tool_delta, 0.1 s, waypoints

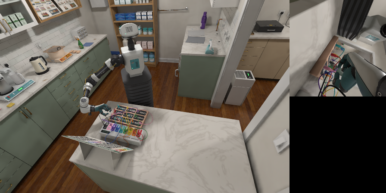R -408 937 822, 80 34 -49, 52 -1 85, 6, tips 18 32 106, 18 62 107, 6 44 74, -10 40 66, -21 39 59. Base. Camera 1898, -6 68 73, 100 9 0

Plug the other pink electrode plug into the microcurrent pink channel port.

R481489466500519509499t500499500i500500500m500500500r500500500l501500500 B500500500
